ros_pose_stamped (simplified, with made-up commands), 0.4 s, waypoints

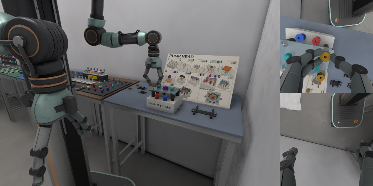R 182 -291 137, 0 0 -100, 0 100 0, 126, tips 0 -75 146, 12 74 147, -12 74 147. L 299 257 136, 0 0 -100, -99 17 0, 14, tips 0 16 145, 12 -16 146, -12 -16 146. Base. Camera 412 -512 374, -22 91 -35, 97 23 -2
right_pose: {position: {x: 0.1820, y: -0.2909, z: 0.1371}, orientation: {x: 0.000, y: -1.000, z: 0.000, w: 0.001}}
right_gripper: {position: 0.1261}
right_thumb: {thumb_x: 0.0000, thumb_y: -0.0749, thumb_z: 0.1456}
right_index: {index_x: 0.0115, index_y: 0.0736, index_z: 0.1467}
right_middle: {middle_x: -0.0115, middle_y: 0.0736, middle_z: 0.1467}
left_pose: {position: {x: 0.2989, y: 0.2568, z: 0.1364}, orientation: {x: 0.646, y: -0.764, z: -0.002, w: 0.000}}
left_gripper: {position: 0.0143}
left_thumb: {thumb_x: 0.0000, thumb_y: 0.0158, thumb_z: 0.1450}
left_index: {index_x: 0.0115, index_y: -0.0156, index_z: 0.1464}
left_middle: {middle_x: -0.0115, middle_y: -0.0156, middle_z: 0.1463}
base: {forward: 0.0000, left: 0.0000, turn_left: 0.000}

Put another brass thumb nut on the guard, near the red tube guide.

right_pose: {position: {x: 0.1818, y: -0.2897, z: 0.1375}, orientation: {x: 0.000, y: -1.000, z: 0.000, w: 0.001}}
left_pose: {position: {x: 0.2986, y: 0.2570, z: 0.1313}, orientation: {x: 0.644, y: -0.765, z: -0.002, w: 0.001}}
left_gripper: {position: 0.0000}
left_thumb: {thumb_x: 0.0000, thumb_y: 0.0065, thumb_z: 0.1414}
left_index: {index_x: 0.0115, index_y: -0.0086, index_z: 0.1442}
left_middle: {middle_x: -0.0115, middle_y: -0.0082, middle_z: 0.1439}
